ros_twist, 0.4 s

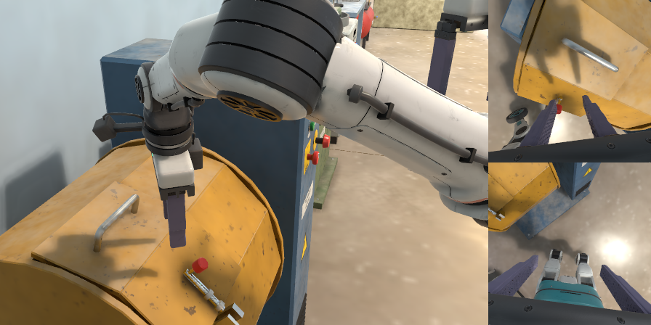R 303 28 1177, 0 0 -100, 0 -100 0, 128. L 446 477 994, 22 -6 -97, 96 -19 23, 53. Camera -190 678 1430, 80 -41 -44, -46 -89 0

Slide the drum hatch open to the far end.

right_twist: {linear: {x: 0.000, y: 0.000, z: 0.000}, angular: {x: 0.00, y: 0.00, z: 0.00}}
right_gripper: {position: 0.128}
left_twist: {linear: {x: 0.058, y: 0.079, z: 0.076}, angular: {x: -0.21, y: -0.35, z: 1.09}}
left_gripper: {position: 0.053}
